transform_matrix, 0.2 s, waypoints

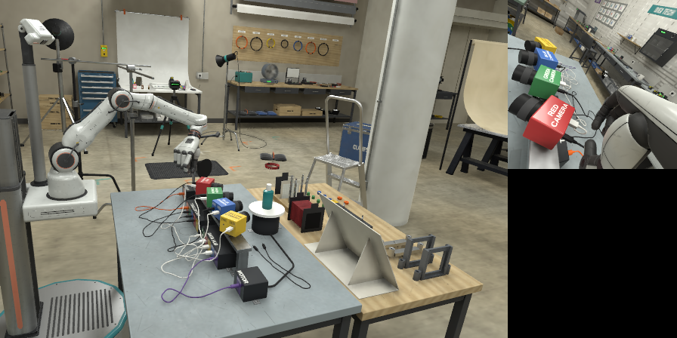R 615 -72 201, -7 -18 -98, -61 -77 19, 10, tips 24 44 154, 25 89 157, 9 62 105, -14 57 94, -30 55 85. Base. Camera 177 -1816 836, 39 87 -31, 92 -38 8
matrix: 0.792 -0.607 -0.069 0.615 -0.608 -0.772 -0.184 -0.072 0.058 0.188 -0.981 0.201; gripper: 0.010; thumb: 0.024 0.044 0.154; index: 0.025 0.089 0.157; middle: 0.009 0.062 0.105; ring: -0.014 0.057 0.094; little: -0.030 0.055 0.085
base: 0.000 0.000 0.000

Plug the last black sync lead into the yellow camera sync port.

matrix: 0.790 -0.608 -0.077 0.610 -0.611 -0.770 -0.184 -0.070 0.053 0.192 -0.980 0.204; gripper: 0.009; thumb: 0.024 0.045 0.154; index: 0.024 0.090 0.156; middle: 0.008 0.062 0.105; little: -0.030 0.056 0.084
